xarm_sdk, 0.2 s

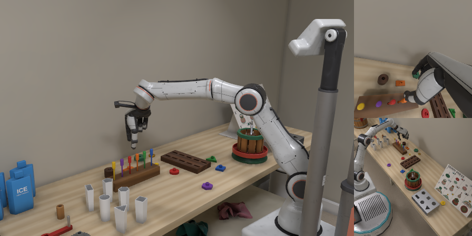R 748 288 164, 4 5 -100, 93 -37 2, 44, tips 21 21 176, 21 112 178, 9 62 105, -14 57 93, -30 55 84. Base. Camera -536 1112 734, 73 -62 -29, -64 -77 2
arm.set_servo_cartesian([747.5, 288.4, 164.0, 178.9, -3.3, 68.2])
arm.set_gripper_position(276)
arm.move_thumb(21.0, 21.2, 176.2)
arm.move_index(21.3, 111.7, 177.8)
arm.move_middle(9.0, 61.8, 105.3)
arm.move_ring(-13.8, 57.2, 93.4)
arm.move_little(-30.5, 55.3, 84.4)
base.move(0.0, 0.0, 0.0)

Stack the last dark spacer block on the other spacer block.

arm.set_servo_cartesian([766.6, 337.0, 146.4, 178.8, -4.2, 74.7])
arm.move_thumb(20.9, 21.1, 176.2)
arm.move_index(21.3, 111.5, 177.8)
arm.move_middle(8.8, 61.9, 105.0)
arm.move_ring(-13.9, 57.5, 92.6)
arm.move_little(-30.3, 55.3, 84.5)
